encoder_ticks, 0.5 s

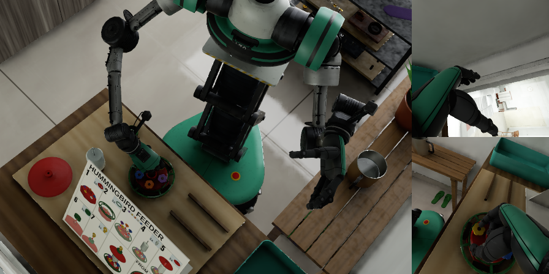R joints 48 37 -63 77 94 -69 -41, 434 -105 86, -35 2 -94, 28 96 -8, 24, tips 14 21 124, 14 77 127, 6 43 74, -10 40 66, -21 39 59. L joints 51 23 12 121 24 -88 110, 530 322 673, 83 -55 10, -55 -78 31, 96, tips 15 12 123, 21 -106 124, 4 -106 125, -13 -107 122, -28 -104 102. Torso joints 376. Base. Camera 1011 224 1628, -43 -13 -89, -47 88 10
2590,2466,1336,2927,3112,1268,1576,24,14,21,124,14,77,127,6,43,74,-10,40,66,-21,39,59,2624,2310,2185,3419,2321,1048,3301,96,15,12,123,21,-106,124,4,-106,125,-13,-107,122,-28,-104,102,376,0,0,2048

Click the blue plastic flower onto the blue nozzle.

2557,2442,1357,2892,3142,1322,1525,22,15,21,124,15,73,125,6,43,74,-10,41,66,-21,39,59,2624,2310,2185,3419,2320,1049,3301,96,15,12,123,21,-106,124,4,-106,125,-13,-107,122,-28,-104,102,376,0,0,2048
